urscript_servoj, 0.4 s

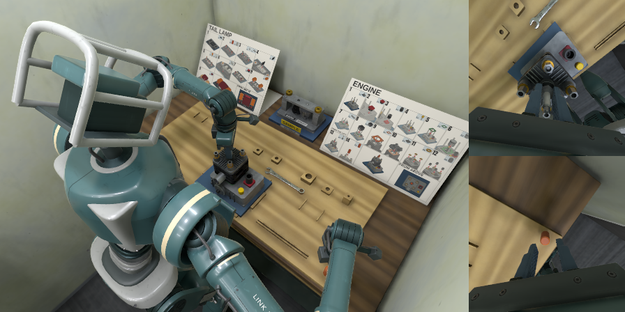R joints 112 107 -125 122 -103 82 65, 273 -456 81, 0 0 -100, -73 -69 0, 35. L joints 91 13 -85 109 -87 94 40, 347 -21 200, 0 0 -100, -83 -56 0, 19. Torso joints 360. Base. Camera -91 -494 947, 45 46 -77, 66 -75 -7
servoj([1.9597, 1.8625, -2.1861, 2.1361, -1.7984, 1.4287, 1.1360]) # right
rq_move(175) # right
servoj([1.5918, 0.2270, -1.4856, 1.8962, -1.5257, 1.6479, 0.6905]) # left
rq_move(210) # left
set_torso([0.360])
set_base([0.000, 0.000, 0.0000])

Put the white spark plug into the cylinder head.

servoj([1.9601, 1.8603, -2.1860, 2.1368, -1.7980, 1.4299, 1.1386]) # right
servoj([1.5756, 0.2310, -1.4768, 1.8993, -1.5384, 1.6644, -0.3042]) # left
rq_move(254) # left
